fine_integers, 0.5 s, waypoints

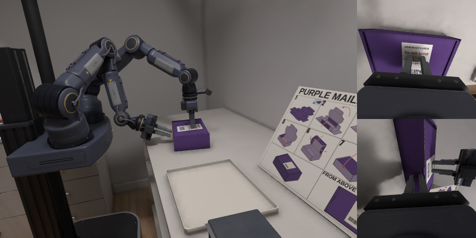R 446 -32 53, 91 -11 -40, 40 -4 92, 12. L 559 -46 82, 2 0 -100, -12 -99 0, 22. Base. Camera 355 -976 387, 14 95 -28, 98 -17 -8
44590,-3200,5255,15747,14051,9134,1191,55863,-4621,8177,31339,-1813,264,2223,0,0,0

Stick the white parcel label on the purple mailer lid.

44678,-3212,5274,15755,14050,9137,1202,50265,-3882,7616,31355,-1838,29,2220,-8,8,0
